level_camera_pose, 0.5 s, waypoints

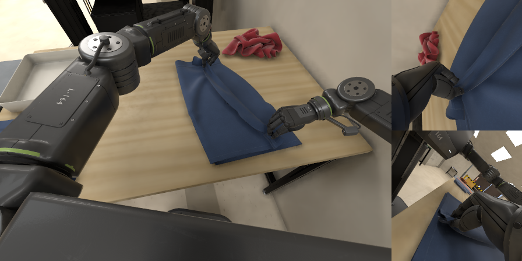R 231 421 244, -40 92 -8, -90 -40 -17, 0, tips 9 30 105, 18 39 104, 3 42 107, -11 38 102, -23 40 92. L 42 425 579, -27 95 15, -90 -19 -39, 0, tips 13 -32 105, 18 -45 106, 1 -43 105, -11 -38 102, -24 -73 92. Base. Head 8 58. Camera 461, 0 85 53, 100 0 0
R558605311460592492410460483000t500500500i500500500m500500500r500500500l500500500 L510606395473595515410481461000t500500500i500500500m500500500r500500500l500500500 B500500500 E500500

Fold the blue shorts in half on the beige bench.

R560607311459591491411458483000t508537479i496481489m502487492l500501500 L512607395469594513412476460000t504464478i498522489m503509495 E501500
